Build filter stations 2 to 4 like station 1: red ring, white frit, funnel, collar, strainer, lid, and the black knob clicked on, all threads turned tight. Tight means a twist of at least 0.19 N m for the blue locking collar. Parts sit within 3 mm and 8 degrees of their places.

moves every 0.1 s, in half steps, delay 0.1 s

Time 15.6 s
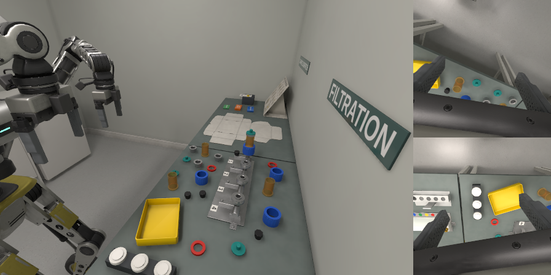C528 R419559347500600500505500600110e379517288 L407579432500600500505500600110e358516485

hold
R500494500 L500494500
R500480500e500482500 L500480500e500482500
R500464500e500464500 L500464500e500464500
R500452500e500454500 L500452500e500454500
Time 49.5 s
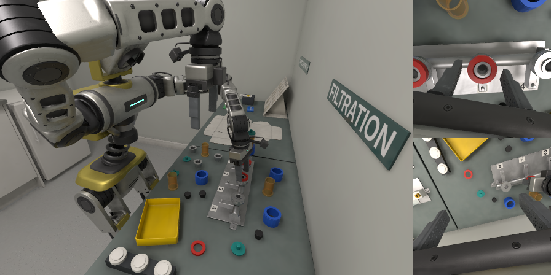C528 R501548364500600500537500593110e447504318 L539623405515598490447500415060e519550478

R495566487502560504500 L525418554500486496500
R494576485502568504500e490510482 L536420578497480495500
R496580484504572503500e489510483 L541430591496478493500
R496580484504572503500e490512482 L546438600496476493500
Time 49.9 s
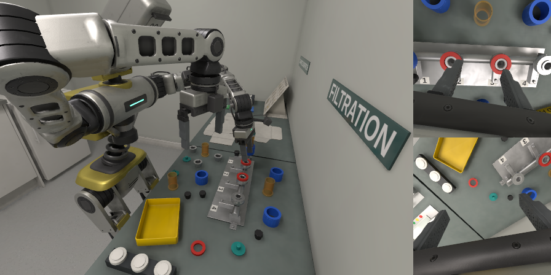C528 R499565360497600503578500563110e445507313 L546605420520598491458500409060e514541494

R496580484504572503500e493514483 L547442602498474492500
R496580484504572500500e494514485 L548444604498474492500
R496580484504574500460 L546444605498474492500
R496580484504574500460e500526479 L546444605498474492500
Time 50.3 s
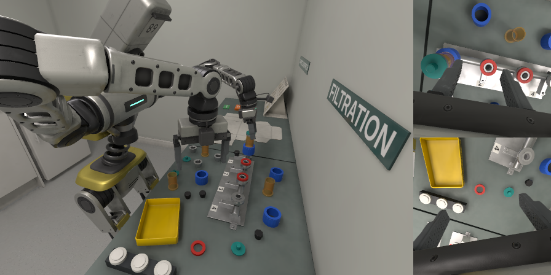C528 R499580357499600507598500521105e444510311 L554594440526596492474500404060e508539506

R497580486504572500473e505538477 L548444604500474491500
R496580484504572500500e503550469 L548442604500474491500
R498580483504574498500e502560467 L548442604500476491500
R498580483504574498500e500562468 L546442605500476491500
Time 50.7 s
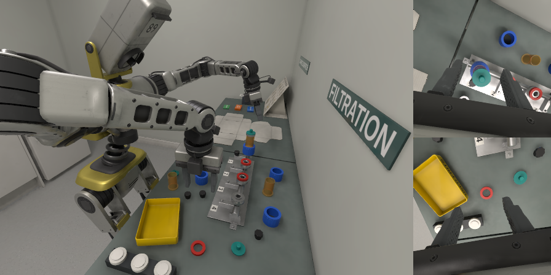C528 R498597354503600509595500468062e445517306 L564582462533594497493499400060e500538517

R498580483505572497500e500558475 L546444605502474492500
R498580483504572495500e499558478 L547448602502474492500
R498580483503574496500e501554481 L547454597502476492500
R499578482503574496500e503560485 L542470584501480493500
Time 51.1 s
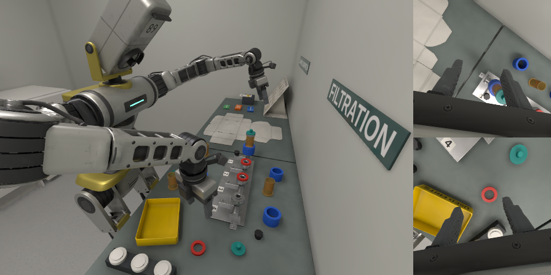C528 R497615351510599509566500424062e445530300 L574570484539592504511500401060e495538521

R498578480503572496500e502554487 L537486567502484495500
R497576481502568495500e501556490 L529506541503490496500
R498570483500564496500e503560494 L520516516
R498560488501552497500e505546497 L509516504
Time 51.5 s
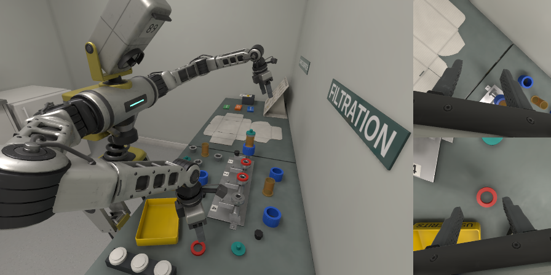C528 R497631347516599503520500402062e445542297 L580568496541591509521500402060e495537521

R499546489501538497500e508528502 L503506501
R500534496499520498500e508518502
R499524498500508500500
R499514498
